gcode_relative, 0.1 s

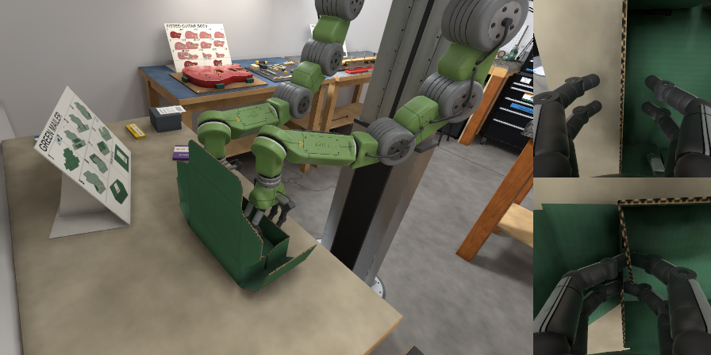R 545 -109 39, 0 0 -100, -6 100 0, 0, tips 18 2 142, 18 15 144, -18 7 141, -18 -7 141. L 464 29 43, -4 0 -100, 100 6 -4, 52, tips 19 34 146, 18 -34 147, -18 -34 147, -18 34 146. Base. Camera 869 490 611, -54 -63 -56, -80 59 9

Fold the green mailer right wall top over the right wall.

T2 G91 G1 X0.8 Y1.4 Z12.8 A0.0 B-0.2 C1.0 S51.7
